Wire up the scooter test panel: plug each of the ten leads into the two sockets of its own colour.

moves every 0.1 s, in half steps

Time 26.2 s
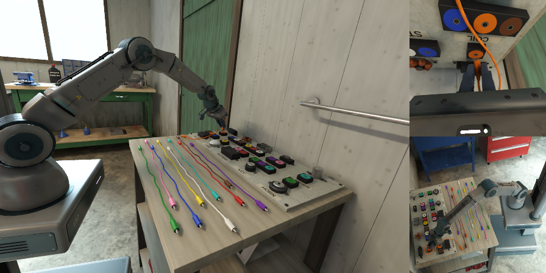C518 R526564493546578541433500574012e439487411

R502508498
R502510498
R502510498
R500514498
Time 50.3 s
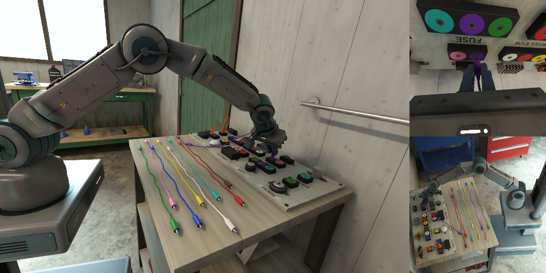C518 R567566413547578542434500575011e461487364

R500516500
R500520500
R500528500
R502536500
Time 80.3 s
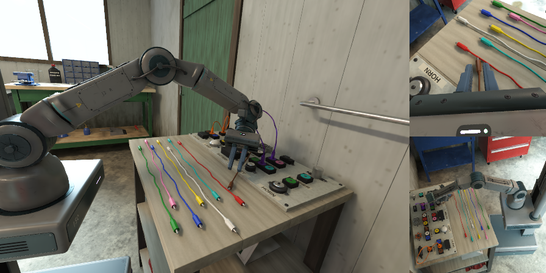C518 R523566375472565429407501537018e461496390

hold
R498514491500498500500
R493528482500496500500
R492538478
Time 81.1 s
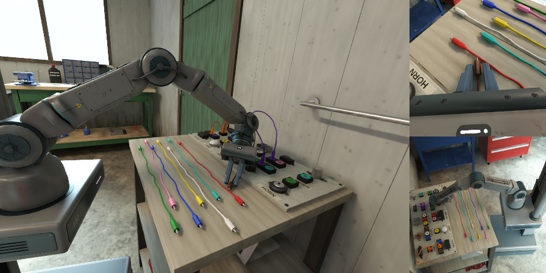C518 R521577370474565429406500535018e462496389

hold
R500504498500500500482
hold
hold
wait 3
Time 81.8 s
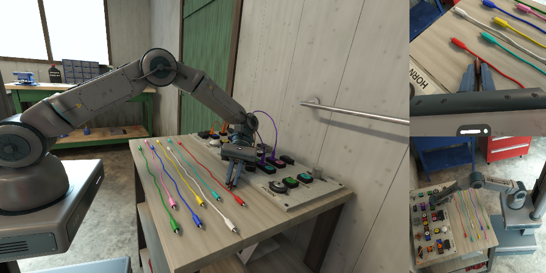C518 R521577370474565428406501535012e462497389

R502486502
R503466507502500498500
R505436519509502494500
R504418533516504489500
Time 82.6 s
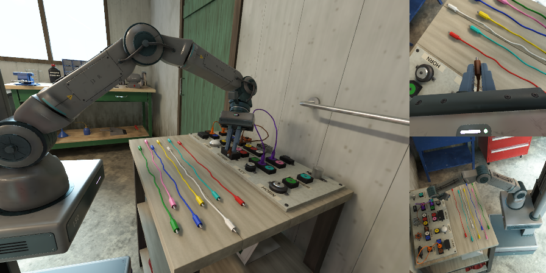C518 R519555389482583448410507542012e453483387

R466480606530510481500
R466486608530510481500
R466488608530510481500
R464488607530508481500
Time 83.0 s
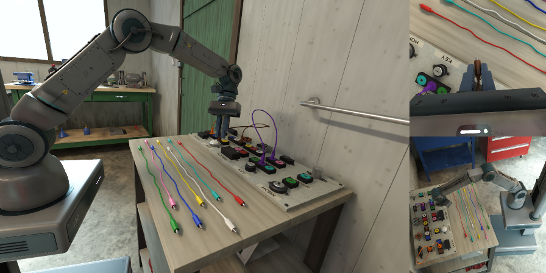C518 R513552411491594467414510550012e444475388

R464486605530508479500
R466486606530510479500
R466488608530510481500
R466488606530508481500
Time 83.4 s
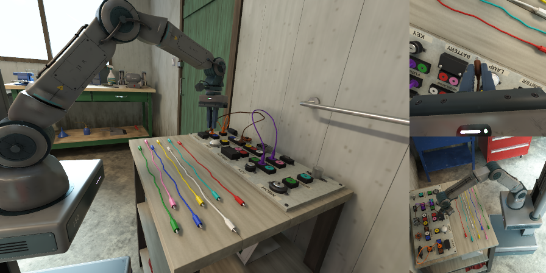C518 R506549433504599488419511557012e435469389

R464488605530508479500
R464486605532510480500
R468488606532510482500
R474488607530508481500
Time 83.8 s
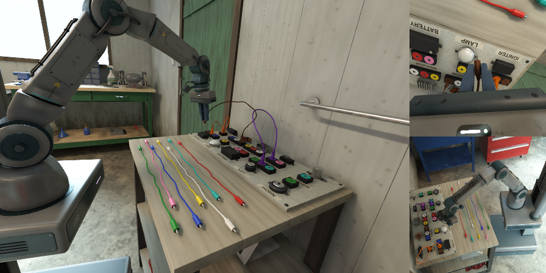C518 R499547455518598509424508565012e427465391

R481488610530508479500
R492490610530510479500
R508492609530510481500
R525498606530508481500
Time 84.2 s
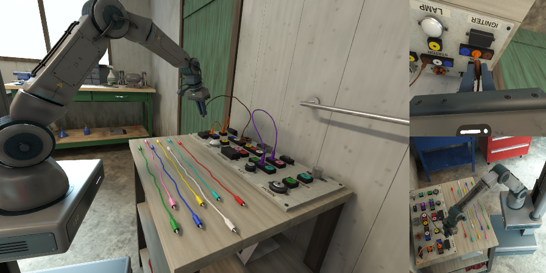C518 R499545478533590527430505571012e424466397

R537518594530508479500
R543542577528508481500
R536566549521506486500
R524580525514504490500
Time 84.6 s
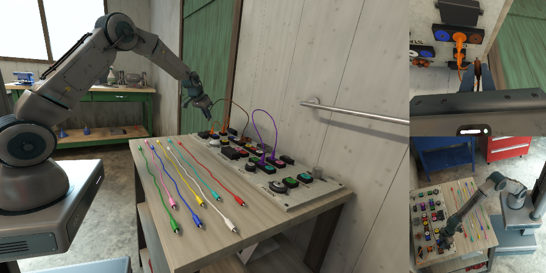C518 R506555493545580540433500575012e427473406

R513570506
R506548501
R504522499
hold
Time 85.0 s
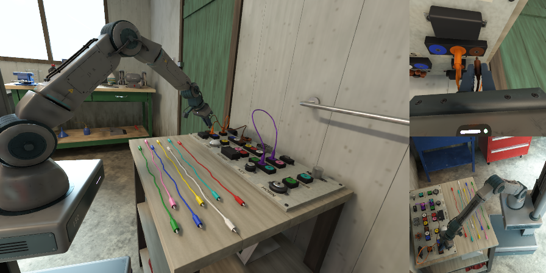C518 R507563493546579541434500575012e428477410

hold
R500500498
hold
hold
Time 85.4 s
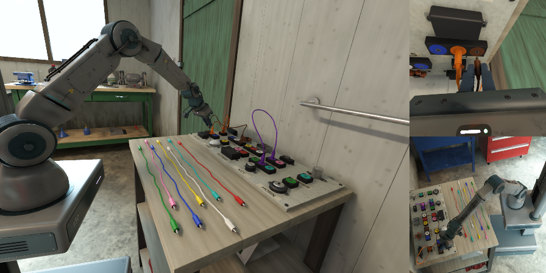C518 R507563493546579541434500575012e428477410

hold
hold
hold
R496506499
R494512497
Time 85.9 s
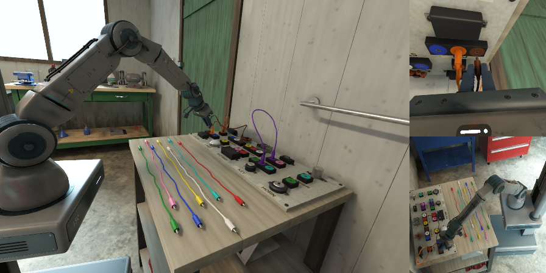C518 R507564493546579541434500575012e428477410

R496516497
R500514500500500498500
R500514500
R500516500
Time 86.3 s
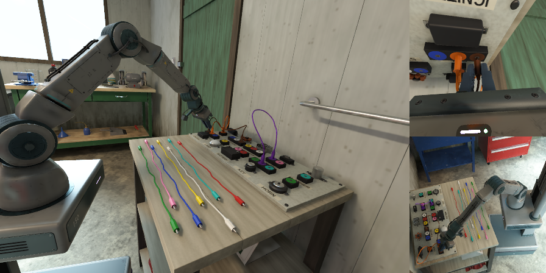C518 R507566493547578541434501575012e428477411

R500522500
R502528500
R502534500
R502540502
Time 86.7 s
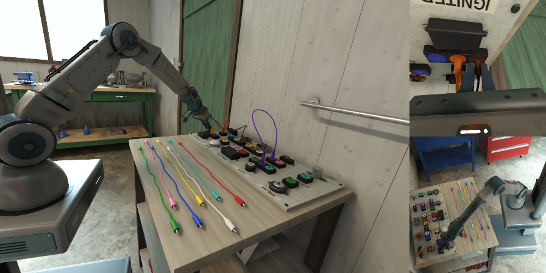C518 R507567493548577542434500575012e428478412

R502534502
hold
R502522500
R502512500
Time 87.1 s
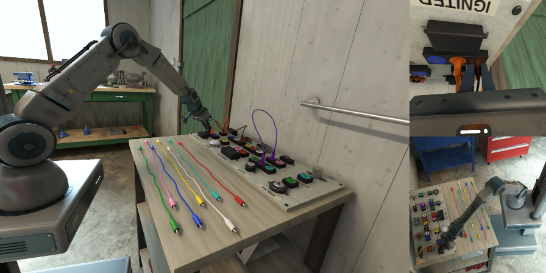C518 R507568493548577542434500575012e428478412

R500504500
R500498500
R500496500
hold
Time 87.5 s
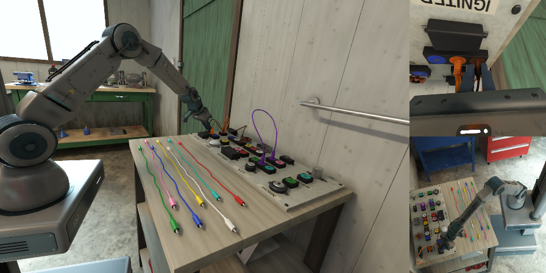C518 R507568493547578541434501575012e428478412

hold
R500496500500500500510
R500496500500500500506
hold
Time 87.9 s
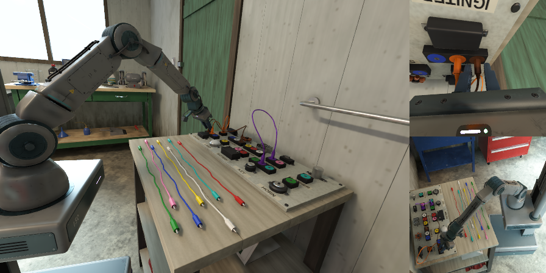C518 R507568493547578541434501575020e428478411

hold
R497496495
R491488492
R488480490
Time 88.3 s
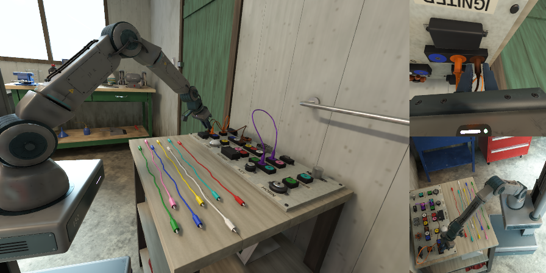C518 R506567493547579541434501575018e427477411

R486476487
R486476485
R486476487
R486476487
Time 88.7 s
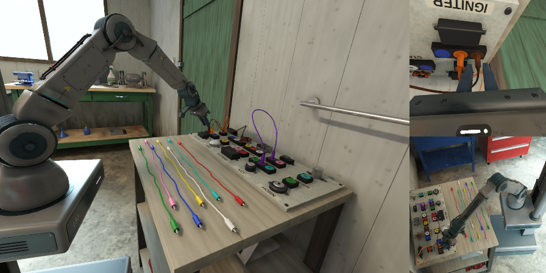C518 R503562490547578541434501575018e425473408

R486478487500500502500
R486478487501504506500
R484478487503512515500
R485478485504518521500
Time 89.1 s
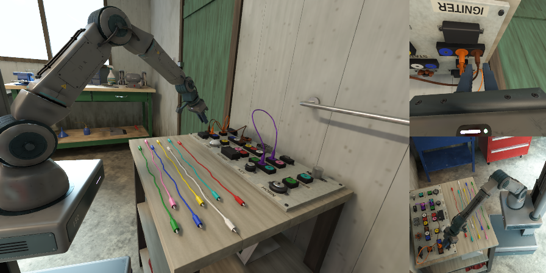C518 R500557487544580540437497577018e423470404

R485480483505522527500
R483482483505524529500
R483484481504524531500
R479488480504524531500
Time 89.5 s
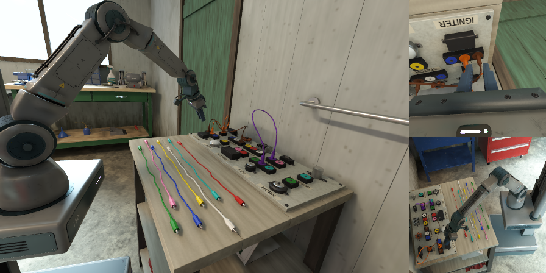C518 R497554484536586537450484585018e423468400

R482492476504524531500
R482496476505524529500
R482498476507524530500
R482502476506524532500
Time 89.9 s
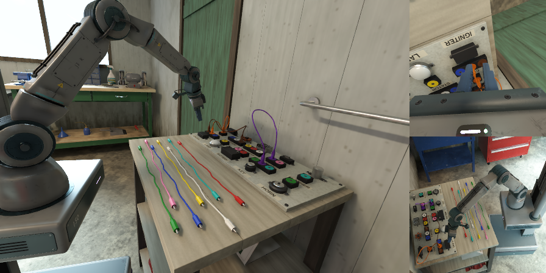C518 R493552479521591535473471592018e425467397

R484504475504524531500
R484506477505524529500
R484508477505524529500
R484508477505524529500
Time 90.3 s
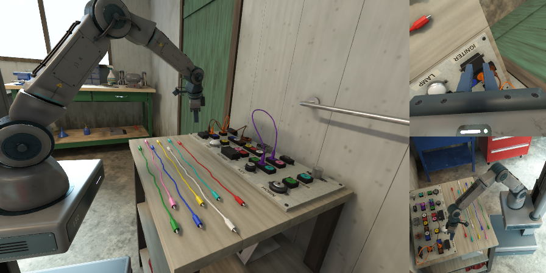C518 R489553474508593537497463593018e427466394

R486510475504524531500
R486510477504526531500
R486510477506526532500
R484510477507524530500
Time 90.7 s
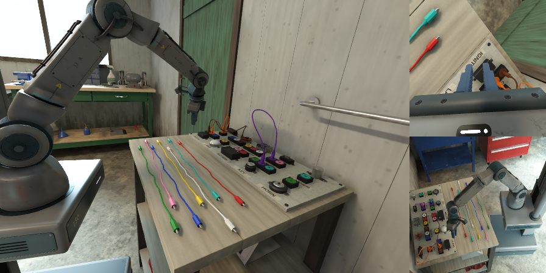C518 R486556469494591540522462590018e430466391

R486510477505524529500
R484510477504524531500
R486512477504524531500
R486512475507524530500
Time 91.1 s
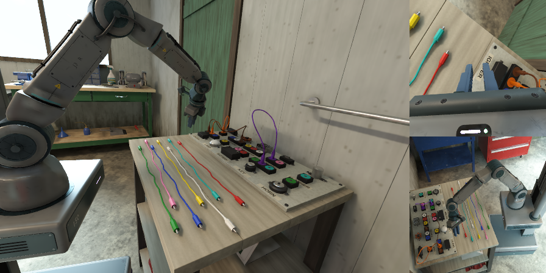C518 R483558464482587546546466582018e432467388

R486510477507524530500
R486512477505524529500
R486512477504524531500
R486512477504524531500
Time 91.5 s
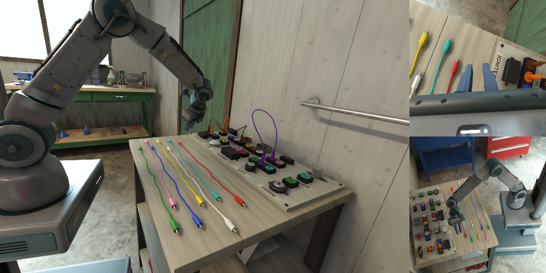C518 R480560460473580553566475571018e435467384

R488512475505524529500
R486514477507524530500
R486514477507524530500
R488514477505524529500
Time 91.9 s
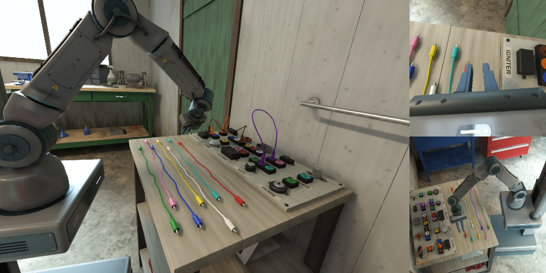C518 R477563455467571562581488557018e438467380

R486514479505522527500
R488514479504518521500
R488514479502510513500
R491510484501504506500
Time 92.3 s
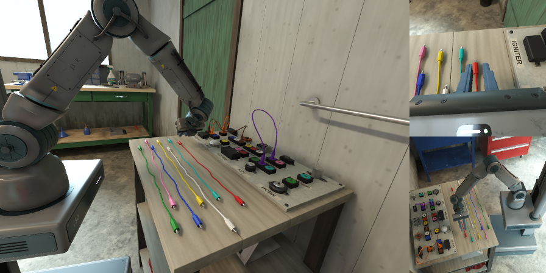C518 R475566451465564568589499546018e440468377

hold
hold
R500500500
hold
R497508504
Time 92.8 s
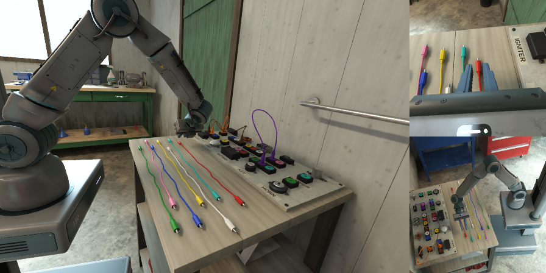C518 R474567450465563569589500546018e440468377

R494520513
R490534521498498500500
R488540522
R488540518
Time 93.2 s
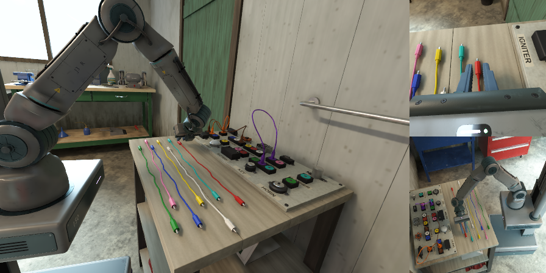C518 R472573453464564568589500546018e443471379

R492534513
R497522506
R500510502
hold
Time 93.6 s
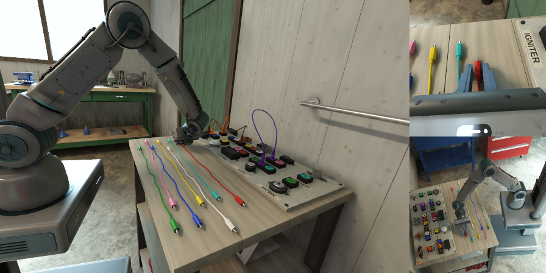C518 R471577455464564568588500547017e445473381

hold
R500504500500500500483
hold
hold
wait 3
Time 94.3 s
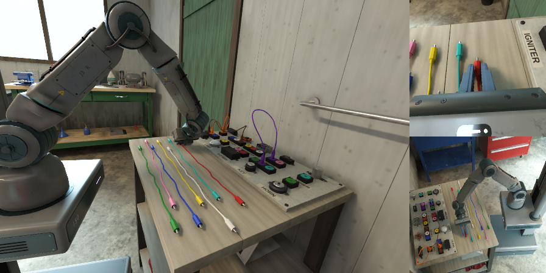C518 R471577455464564568588500547012e445473380

hold
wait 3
R500488498498500498500
R503470494498498498500
R506452489496494491500
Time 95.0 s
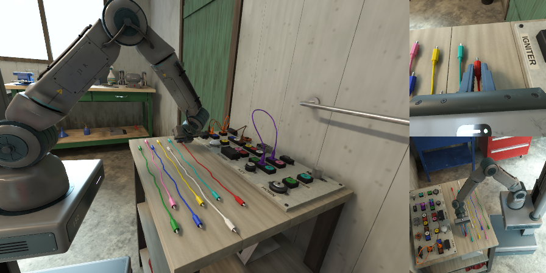C518 R471575454464564568588499547011e443472380

R509448485493490484500
R511446484488484475500
R516448481487480471500
R522452480485478469500
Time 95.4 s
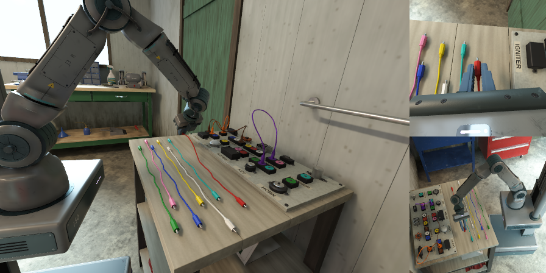C518 R474563450470576558581488558011e434465379

R530456481485478469500
R536462482485478469500
R540466483485480469500
R546472482485480469500
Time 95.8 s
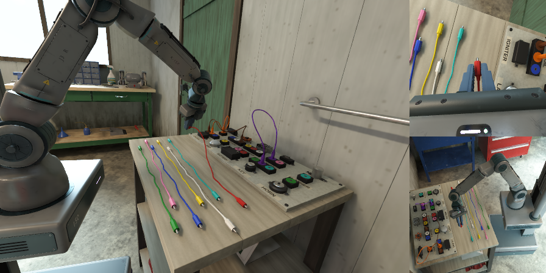C518 R482555447480587545567479571011e428461379

R548476483485480469500
R552480483485480469500
R552480485485478469500
R551482487485478469500
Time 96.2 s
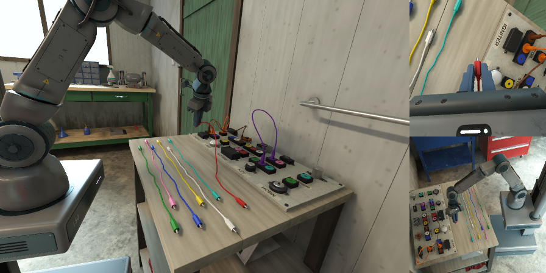C518 R492550443494594533550474583011e426461381

R552484485485480469500
R552484485485480469500
R552484485485480469500
R554484486485480469500
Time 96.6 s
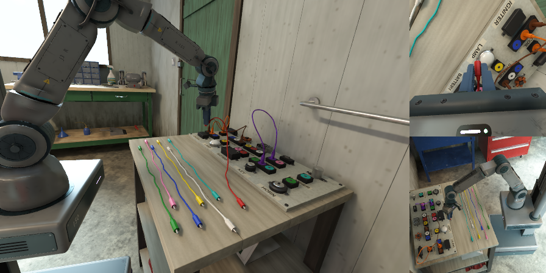C518 R502547440509597524534474591011e426461382

R553484488485478469500
R555486488485478469500
R555488488487480469500
R555488488488480467500
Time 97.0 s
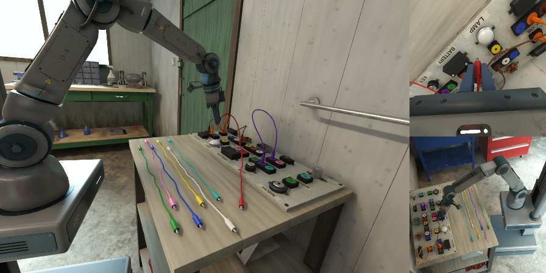C518 R515544437529594517512479597011e426462384

R555488490486480467500
R556488492485480469500
R558490493485480469500
R556490492485478469500
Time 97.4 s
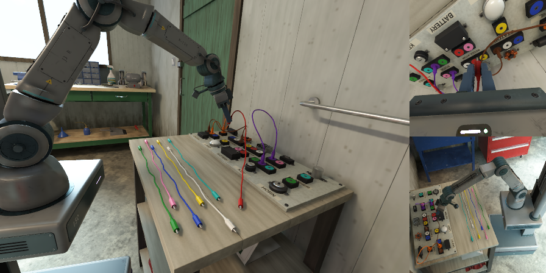C518 R526542436547587512493490599011e426462385

R556492494485478469500
R556492494489482472500
R556494496490486476500
R550494495495492485500
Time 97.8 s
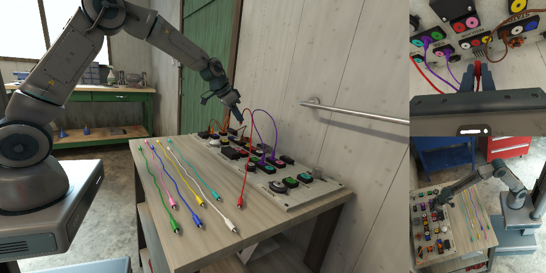C518 R538540435561579512480501598011e428464387

R539496499497496493500
R523496498
hold
hold
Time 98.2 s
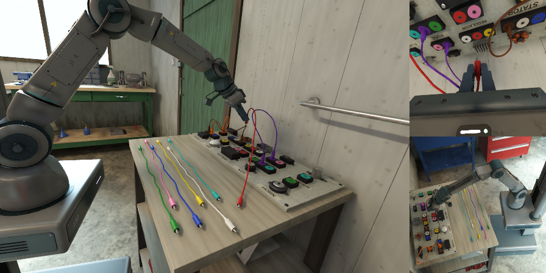C518 R542540434562578512479502598011e431466388

hold
hold
hold
R510516502
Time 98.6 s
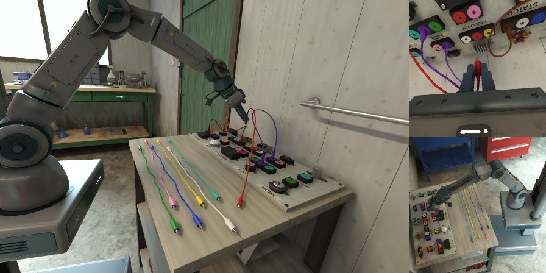C518 R542540434562578512479502598011e431466388

R522530504
R529546507
R531548508
R531552506
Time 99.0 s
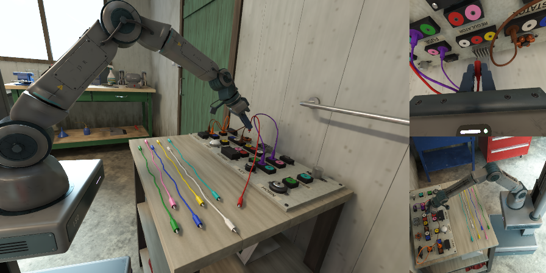C518 R548549436562578512479502598011e437471391

R531554506
R529554505
R528552505
R522544504
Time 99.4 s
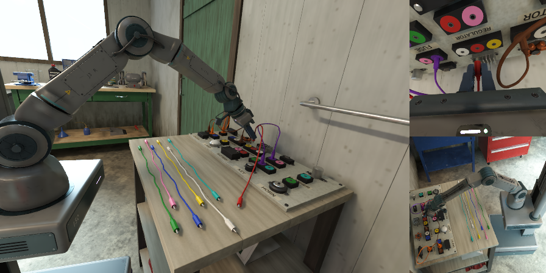C518 R554560437562578512479502598011e444478394

R514534503
R508518501
hold
hold
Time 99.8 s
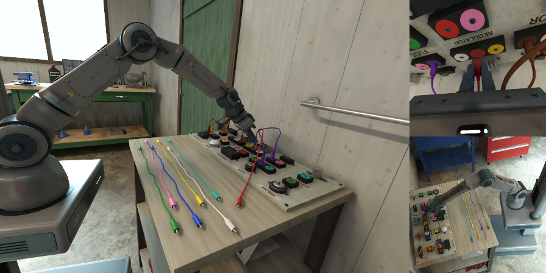C518 R555564437562578512479502598011e446481395

hold
hold
R498504502
R498510502502502498500
R498514502
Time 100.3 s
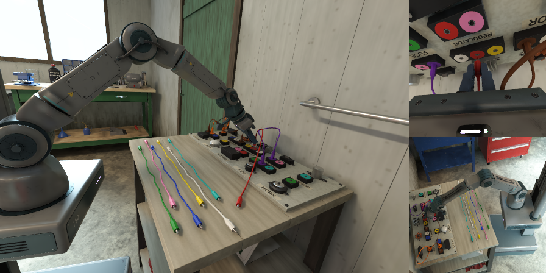C518 R555565437562577512479501598011e446481396

R500512500500500500500
R500512500
R502516500
R502522500
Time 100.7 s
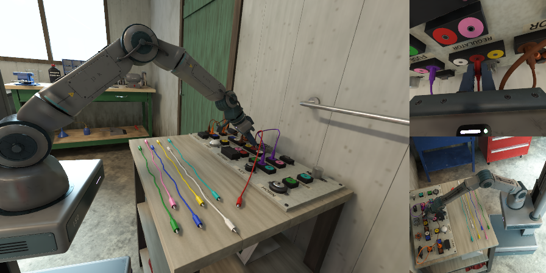C518 R555567437563577513479501598011e446482397

R502528500
R500532500
R502538500
R502536500
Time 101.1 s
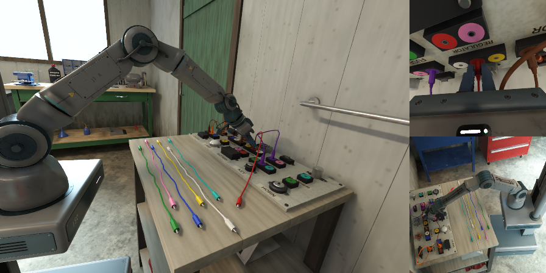C518 R555568437564576513479501598012e447483398

R500530500
R500520500
R500510500
R500502500
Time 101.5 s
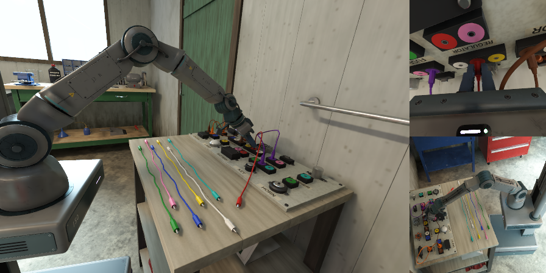C518 R555568437563576513479501598012e446483398

R500496500
hold
hold
R498494500500500500510
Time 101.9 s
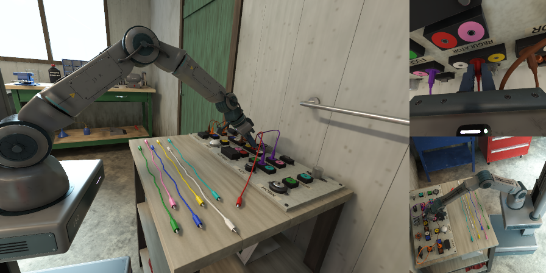C518 R555568437562577512479501598012e447483397

R498494500500500500506
hold
R500502500
R500500500
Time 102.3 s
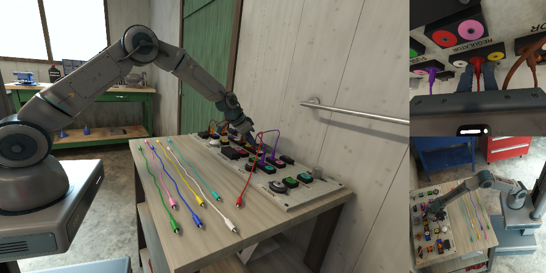C518 R555568437562577512479501598017e447483397

R488488498
R478472496
R471456493
R469444492
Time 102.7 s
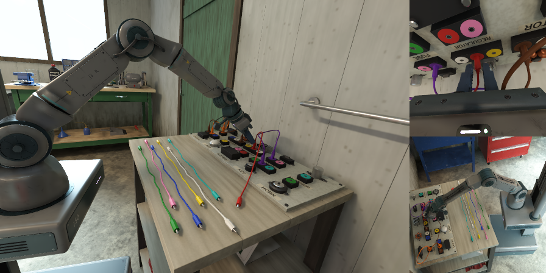C518 R551563437562577512479501598018e443478396

R467436494495496505500
R469434494490492512500
R472438487484488519500
R473442479479484525500
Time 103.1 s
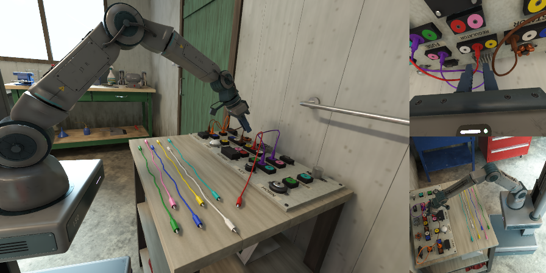C518 R545550435556582510474506596018e438472390

R472454462477482526500
R475470449475482526500
R479490437475482526500
R484504434476482528500
